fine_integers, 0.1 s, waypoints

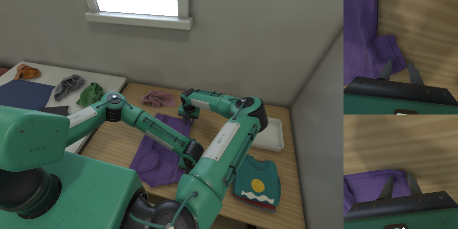R 664 -161 21, 0 0 -100, 0 -100 0, 37. L 369 -242 23, 1 -1 -100, -1 -100 1, 40. Base. Camera 35 -288 871, 60 22 -77, 28 -96 -5
66437,-16146,2119,31392,-64,-51,3719,36917,-24222,2268,31315,-107,80,4045,0,0,0

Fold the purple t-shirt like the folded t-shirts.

66437,-16122,1646,31437,-60,-71,3719,36904,-24199,1866,31317,-106,75,4045,-1,3,-2
